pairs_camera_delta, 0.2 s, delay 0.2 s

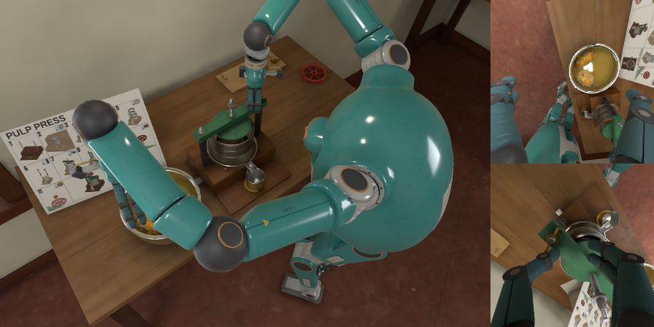R 26 -195 1131, -2 57 82, -1 82 -57, 41, tips 0 -27 145, 12 31 146, -12 31 147. L -261 58 815, -2 56 83, -38 -77 51, 126, tips 0 88 137, 12 -87 139, -12 -87 139. Base. Camera 1104, 2 -56 -83

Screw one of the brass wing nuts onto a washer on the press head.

R: position x=+27 y=-14 z=+12 rotation rx=+0.0 ry=+0.0 rz=+0.0 grip=+6 thumb thumb_x=+0 thumb_y=-7 thumb_z=+1 index index_x=+0 index_y=+0 index_z=+0 middle middle_x=+0 middle_y=+0 middle_z=+0 | L: position x=+0 y=+0 z=+0 thumb thumb_x=+0 thumb_y=-1 thumb_z=+1 index index_x=+0 index_y=+1 index_z=+0 middle middle_x=+0 middle_y=+1 middle_z=+0 | base forward=+0 left=+0 turn_left=+0.0
